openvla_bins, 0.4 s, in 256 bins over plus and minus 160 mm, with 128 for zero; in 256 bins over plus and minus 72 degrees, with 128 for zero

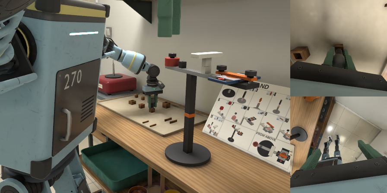R 43 -116 424, 0 96 27, -23 27 -94, 110. L 43 53 1468, 0 96 27, -92 11 -38, 26. Base. Camera 498, 0 -96 -27

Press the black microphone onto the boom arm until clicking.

128 128 128 128 128 128 255 129 92 110 129 129 128 0 128 128 128
